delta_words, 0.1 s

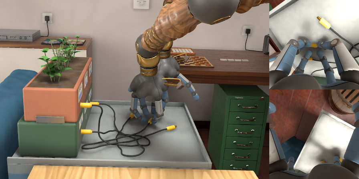R 132 458 1401, 7 97 21, -31 22 -92, 195, tips 0 -136 159, 137 0 162, 1 137 162, -139 0 162. L 73 475 1221, 8 96 26, 47 19 -86, 35, tips 0 27 179, 27 0 179, 0 -27 179, -27 0 179. Camera 510, 1 30 96, 100 -3 0

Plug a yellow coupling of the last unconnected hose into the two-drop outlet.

R right 0t500500500i501500499m500501499r500500500 L right 2 away 7 tipaway 2 cw 1 tipright 1 open 1t500500500i500500500m500500500r501500500
